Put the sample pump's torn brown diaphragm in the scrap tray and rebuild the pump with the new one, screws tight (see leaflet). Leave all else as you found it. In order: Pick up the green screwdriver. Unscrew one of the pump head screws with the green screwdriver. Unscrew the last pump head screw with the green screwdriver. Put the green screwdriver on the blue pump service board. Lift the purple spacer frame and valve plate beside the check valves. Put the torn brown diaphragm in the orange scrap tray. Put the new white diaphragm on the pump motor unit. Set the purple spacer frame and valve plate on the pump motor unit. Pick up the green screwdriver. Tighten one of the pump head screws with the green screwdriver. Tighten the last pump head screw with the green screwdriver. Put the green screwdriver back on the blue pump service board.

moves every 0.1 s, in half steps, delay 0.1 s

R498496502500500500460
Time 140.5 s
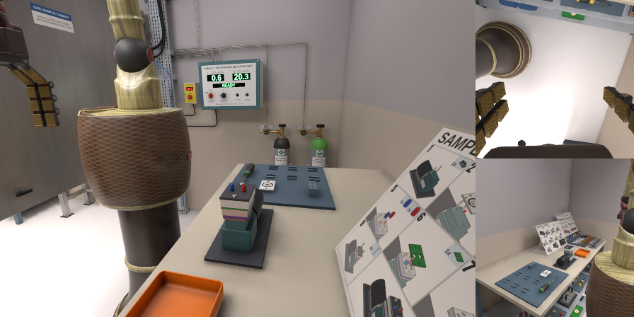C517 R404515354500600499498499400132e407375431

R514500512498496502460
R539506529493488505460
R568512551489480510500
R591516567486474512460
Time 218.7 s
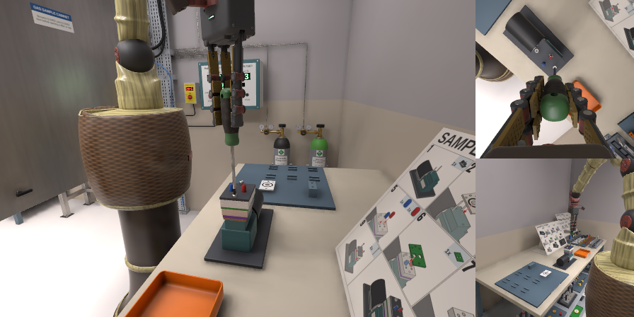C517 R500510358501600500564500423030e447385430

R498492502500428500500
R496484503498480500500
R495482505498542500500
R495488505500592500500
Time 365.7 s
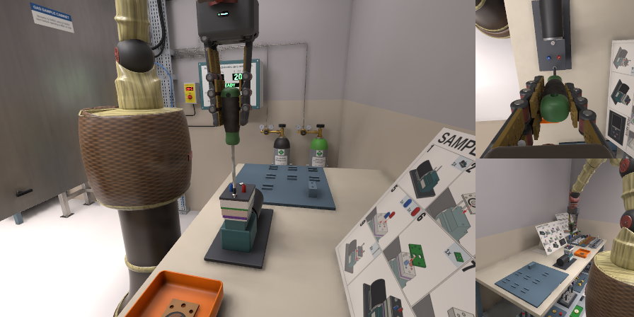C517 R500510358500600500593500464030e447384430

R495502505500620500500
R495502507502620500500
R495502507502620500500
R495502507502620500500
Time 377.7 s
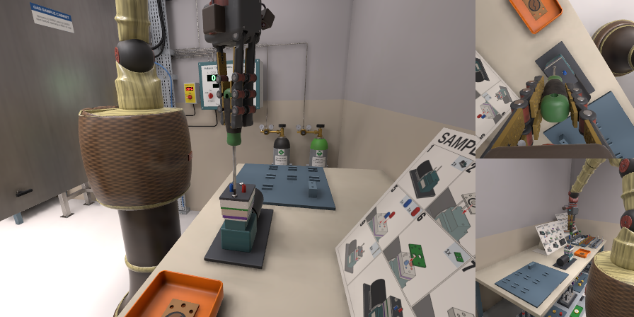C517 R501511359500600499440500580030e448384430

R499494504500572498500
R497486505502520498500
R497484505502458498500
R497488505502410500500
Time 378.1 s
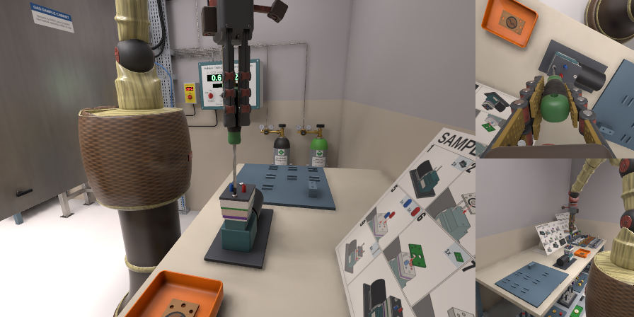C517 R501509359500600500472500596030e448384430

R495494505500388500500
R497496505500382500500
R495496505500382500500
R495496505500382500500
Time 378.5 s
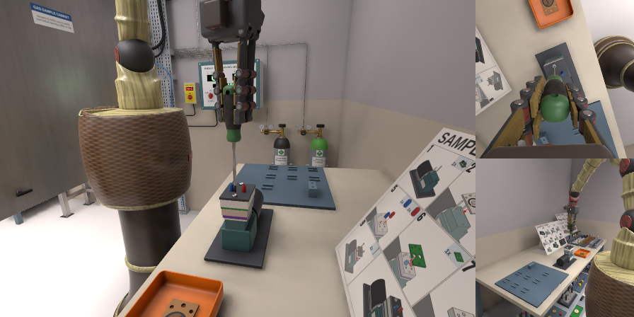C517 R501509360500600500411500545030e447383431

R494496503502382498500
R494496501502382500500
R496496501500384500500
R496496501500382498500
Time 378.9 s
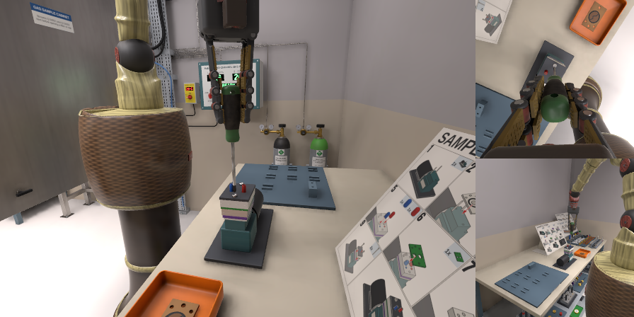C517 R500509360500600500408500461030e447383431

R496496503500382498500
R496496501500382500500
R496496501500382500500
R498496498500382500500
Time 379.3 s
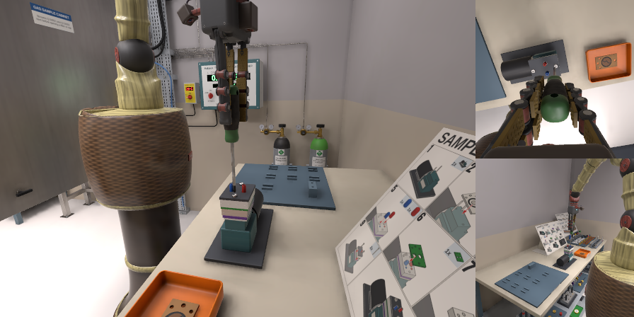C517 R500509360500600500471500404030e447383431

R498496500500384498500
R498496500500384498500
R498496500500382498500
R498494500500382500500
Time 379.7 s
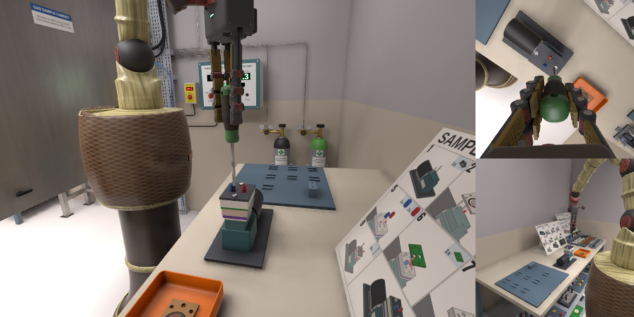C517 R500509359500600500554500416030e447383430

R500496500500382500500
R500496502500382500500
R500496502500382498500
R500496502500390498500
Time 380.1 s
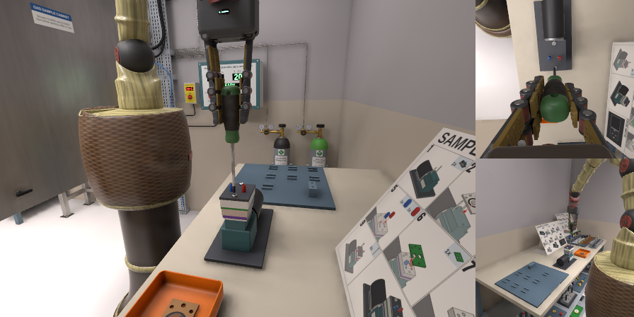C517 R500509359500600500599500487030e447384430

R499506504500430500500
R497512505500474500500
R498510502
hold
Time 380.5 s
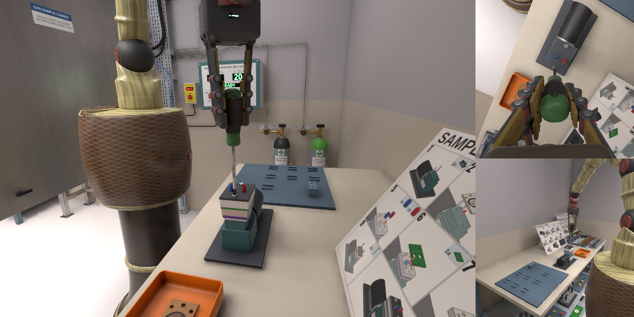C517 R500511359500600499596500529030e448384430

hold
R496502503502546500500
R494502503500590500500
R493502505500608500500
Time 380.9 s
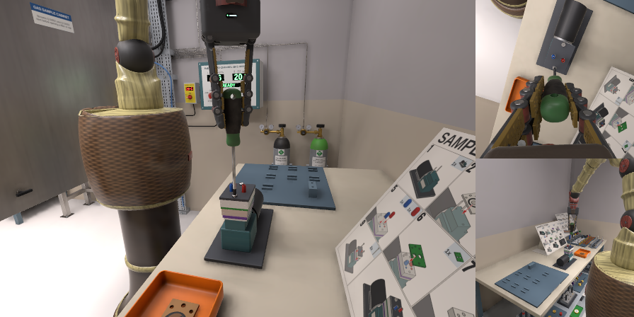C517 R500511358500600500600500508030e448384429

R493502505500610500500
R495502505500612500500
R495502505502612502500
R495502507502610502500
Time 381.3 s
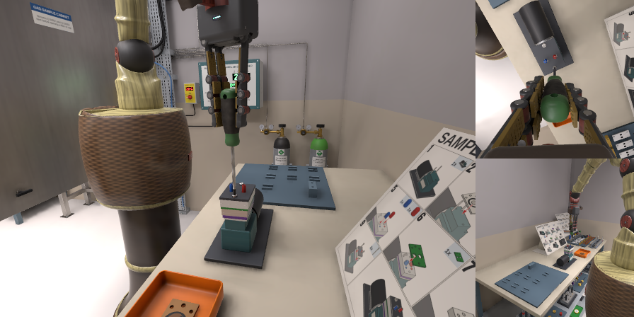C517 R500511359501600499575499434030e447384430

R495502507502610500500
R495502509500610500500
R495502509502612502500
R497502508502612502500
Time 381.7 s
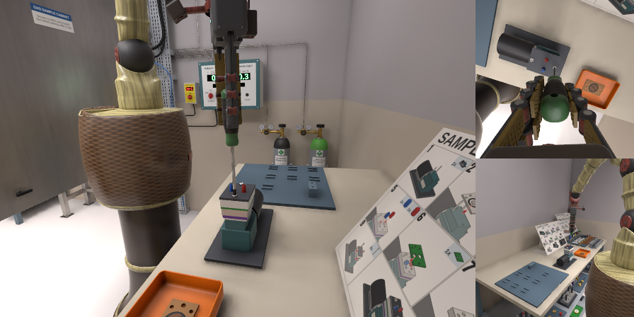C517 R500511359501600499505499400030e447384430

R497502507502610500500
R497502507502610500500
R497502507502612500500
R499502506502612500500
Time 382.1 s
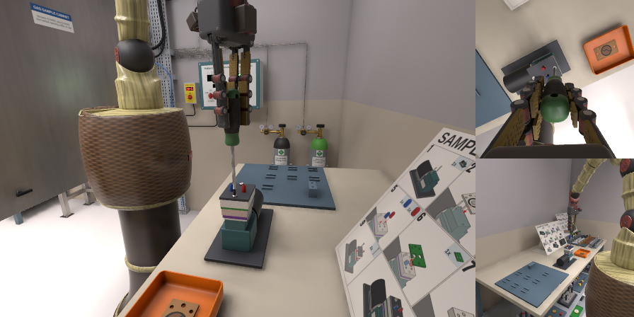C517 R500511359500600499432499427030e447384430

R499502506502610500500
R501502506502610500500
R499502506502612500500
R499502504502612498500
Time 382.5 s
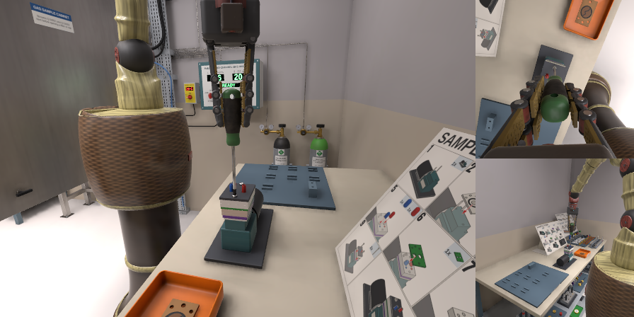C517 R500511360499600498400499498030e448384431

R499502504502604498500
R499502504504568497500
R499502504504530497500
hold
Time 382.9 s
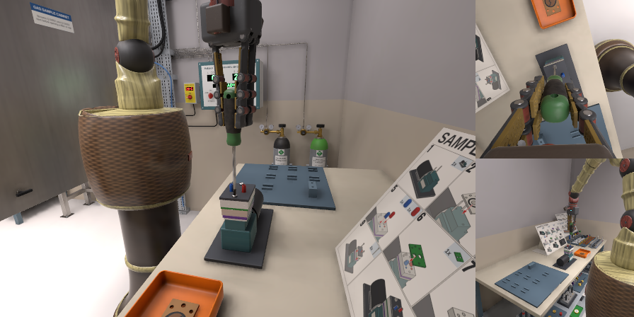C517 R501511360500600499415500552030e448384430

hold
R497476505502500500500
R497452507500492500500
R497448519498474502500
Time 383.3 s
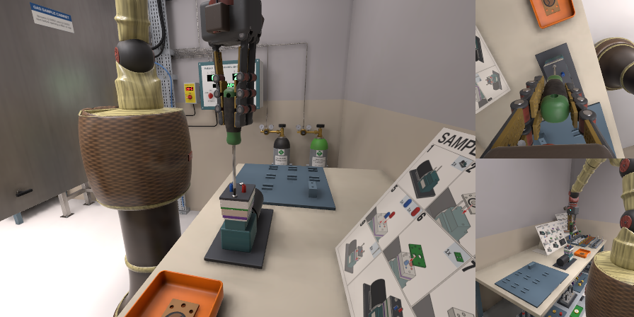C517 R501509360500600500415500552030e448384431

R495472537497454505500
R497488551493434507500
R503488560491418507500
R502490570492406511500
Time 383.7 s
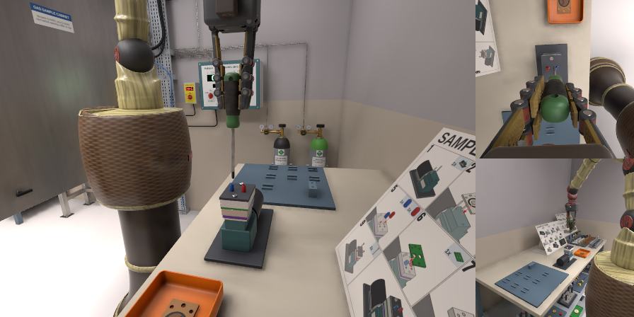C517 R501503368497600495401498516030e445379438

R502492581490398514500
R503500587491394520500
R504506592490394526500
R504516596487398534500
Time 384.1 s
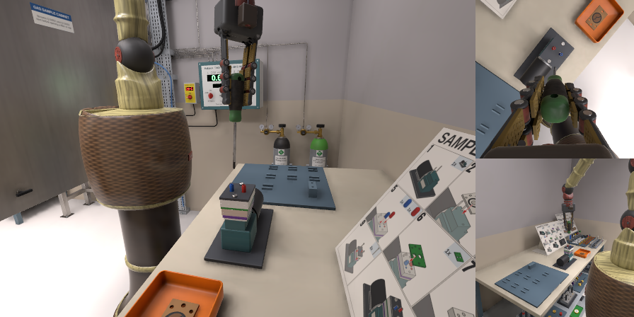C517 R502503385493598483419484444030e443374451

R507524600483400537500
R509528602483400539500
R507530604484402541500
R508538608485408549500
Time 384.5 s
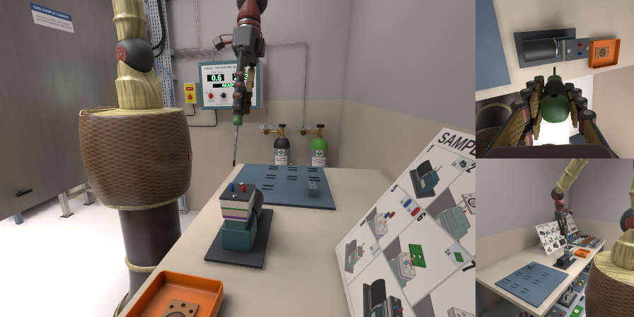C517 R504509406486591462485460410030e445373463

R508550612484414555500
R511562614484422559500
R512566611485430561500
R510570610483436561500
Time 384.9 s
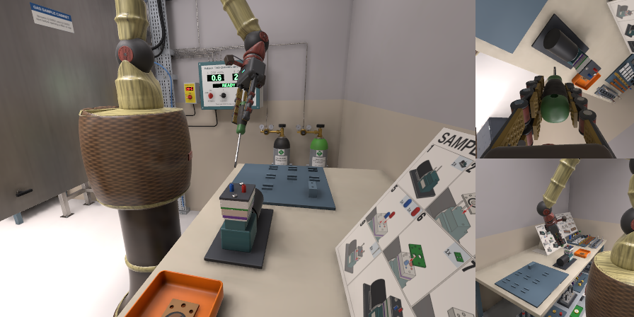C517 R506521430481578440556459428030e458379475

R508572608482442559500
R505576604482452557500
R505580600480462554500
R505584592479470548500
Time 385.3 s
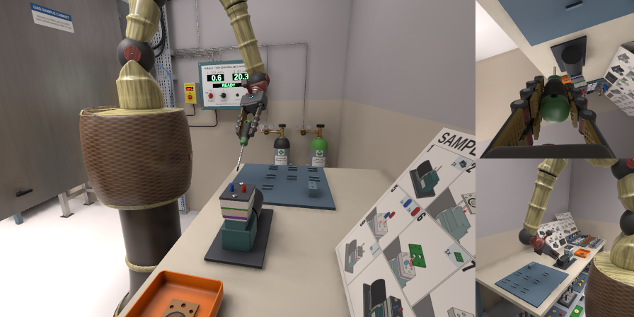C517 R509537454478558421592485463030e481398495

R507584586480476543500
R505580576481482539500
R502574566483486535500
R500566542489490524500
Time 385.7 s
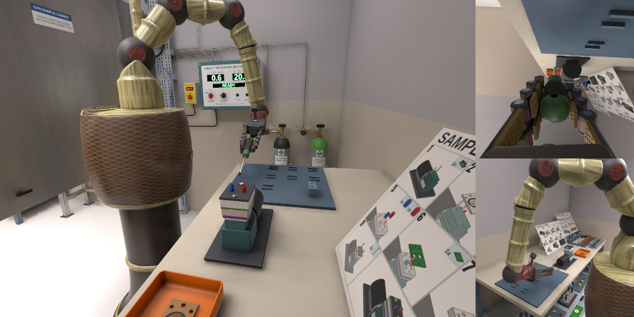C517 R511555472477537410597512481030e495427518

R499556520496496513500
R498544502
R498536498502500500500
R498528500
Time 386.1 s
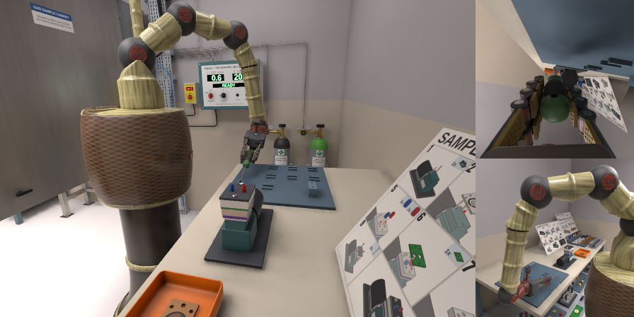C517 R511566477477531408596520483030e499444526

R498522502
R501520504
R500522502
R500522502
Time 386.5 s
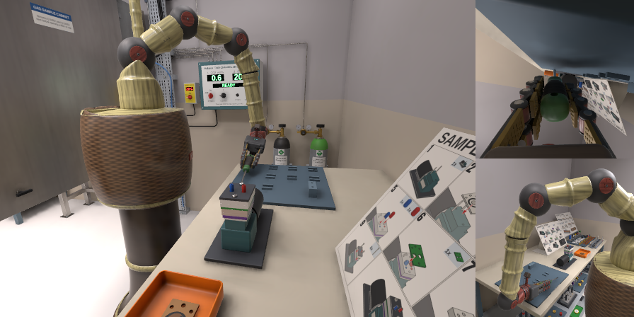C517 R511572478477529407596520483031e500451528

R500520500506498497500
R500514498
R500504498e494508499
Re492504499
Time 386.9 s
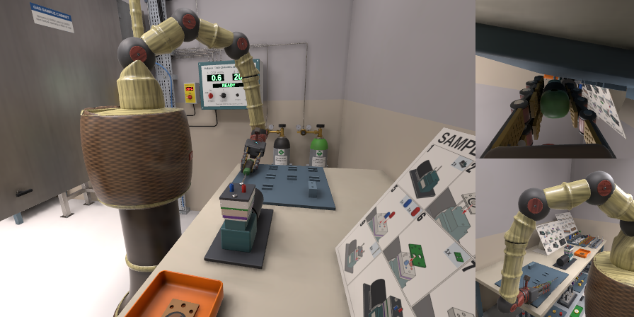C517 R511575479477530407596520483030e500454528

hold
R498496498502500500500
hold
hold
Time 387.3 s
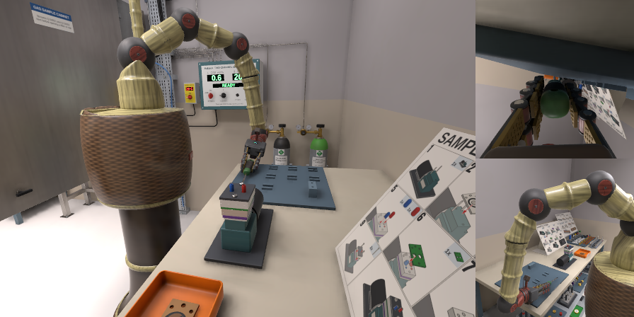C517 R511575479477530407596520482030e500455528

hold
R498498498502500500514
R498498498500500500500
hold
hold
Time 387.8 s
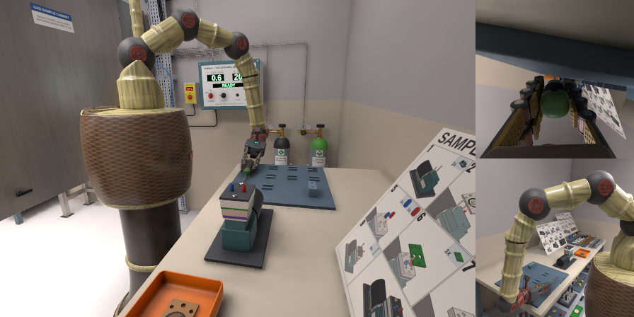C517 R511575479477530407596520482030e500455528

hold
hold
hold
R498484500502498498500
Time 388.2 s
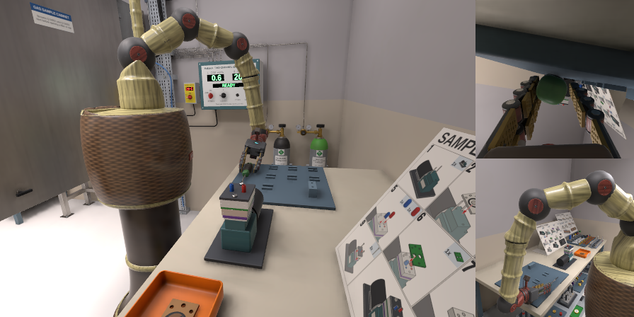C517 R511575479477530407596520482045e500455528

R501462506502498498536
R501444508
R501438508504500497500
R501430508509502495500
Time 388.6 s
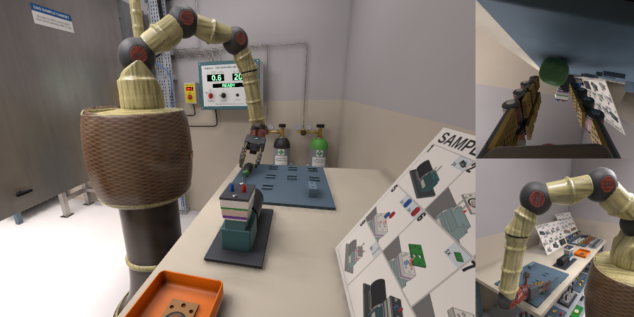C517 R512569480478531407597519484044e498448528

R501418510517504489500
R501408508522506487500
R499406508526506484500
R499416508524506486500
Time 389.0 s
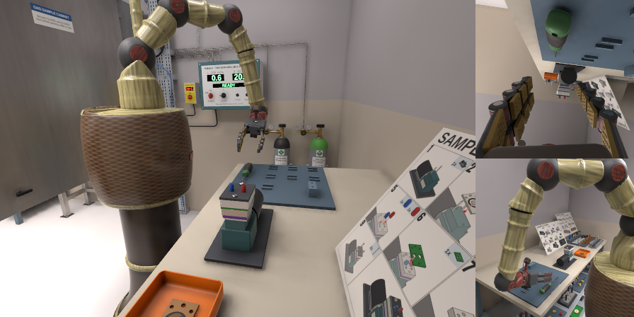C517 R512553482479543412598514484070e492426524

R501432506519504489500
R501458504511504492500
R500482500
R500496498
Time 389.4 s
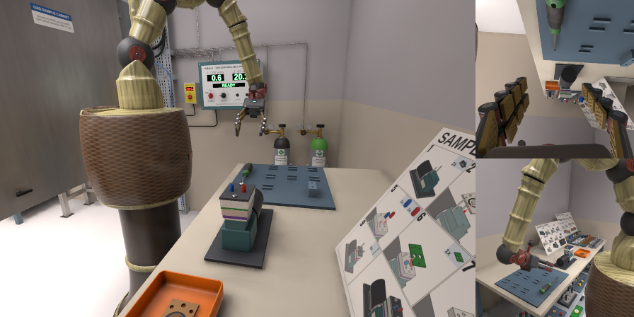C517 R512539484482557420598508483080e482406517

hold
R498496498500500500500
R495496497
hold
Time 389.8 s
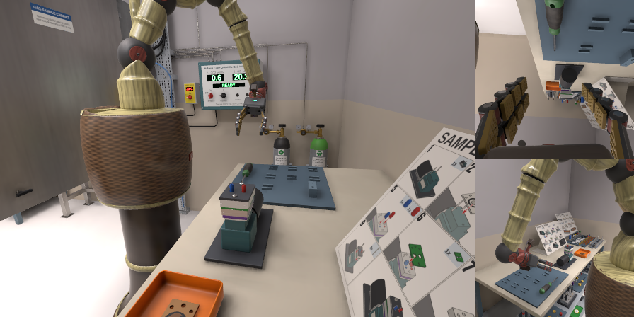C517 R513538484481557420598508482080e482406517

hold
hold
hold
hold
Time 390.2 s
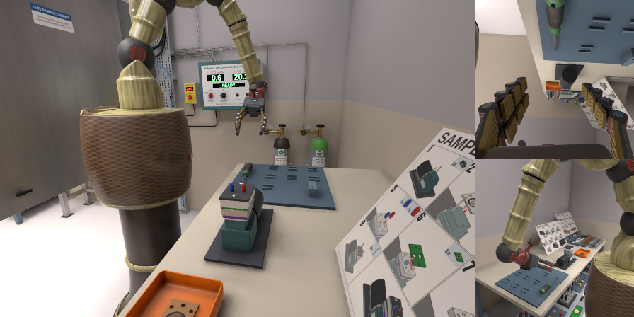C517 R513538484481557420598508483080e482406517

hold
hold
hold
hold
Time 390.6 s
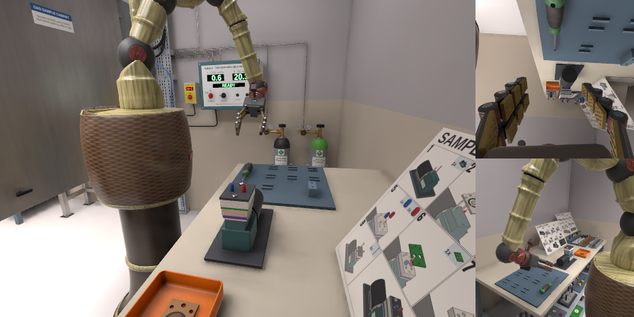C517 R513539484481557420598508482080e482406517

hold
hold
hold
hold
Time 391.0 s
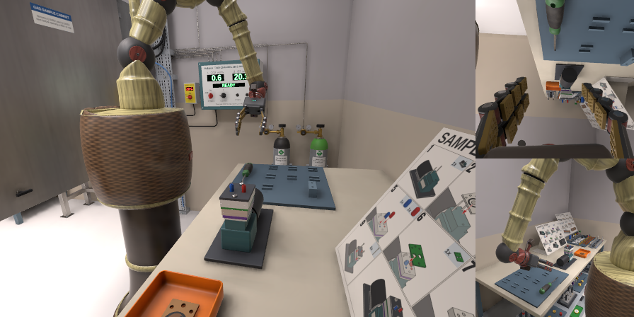C517 R513539484481557420598508483080e482406517

done
